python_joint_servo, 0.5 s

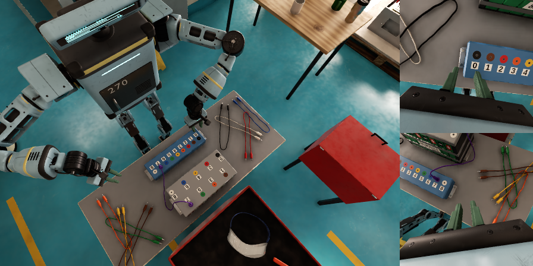R joints 59 80 -66 133 67 -57 17, 368 -292 187, 37 28 -89, 61 -79 0, 19. L joints 102 37 -126 120 -116 59 -93, 366 173 89, 16 -1 -99, -7 -100 0, 36. Torso joints 514. Base. Camera 734 -132 1149, -29 26 -92, 63 77 2
right.servo_j([1.036, 1.393, -1.150, 2.319, 1.174, -1.000, 0.300])
right.gripper.move(0.019)
left.servo_j([1.778, 0.652, -2.195, 2.097, -2.030, 1.028, -1.618])
left.gripper.move(0.036)
torso.move(0.514)
base.move(0.000, 0.000, 0.000)

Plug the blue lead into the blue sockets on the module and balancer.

right.servo_j([1.036, 1.392, -1.150, 2.318, 1.173, -1.001, 0.300])
left.servo_j([1.766, 0.913, -2.181, 1.872, -1.569, 1.121, -2.254])
left.gripper.move(0.044)
